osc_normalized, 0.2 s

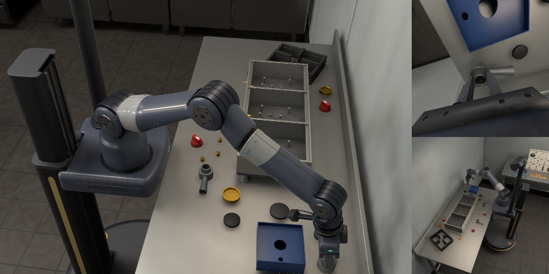R 665 -284 86, 17 0 -98, 2 100 0, 30. Base. Camera 437 -966 1095, -9 73 -67, 99 12 0

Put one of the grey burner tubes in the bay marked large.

[-0.059, 0.175, 0.222, -0.003, 0.001, 0.196, 1.00, 0.000, 0.000, 0.000]
